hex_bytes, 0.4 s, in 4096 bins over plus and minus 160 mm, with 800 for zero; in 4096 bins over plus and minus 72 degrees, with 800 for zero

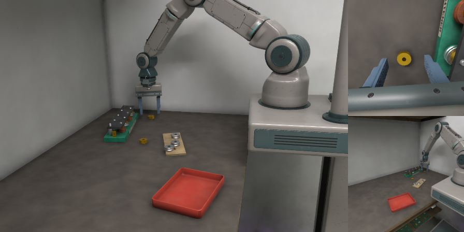R -118 415 1361, 0 100 0, -100 0 -6, 64. Base. Camera 1252, -1 31 95, 100 3 0

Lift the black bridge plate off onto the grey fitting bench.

9CD9DF5217FA7FC85C601800800800
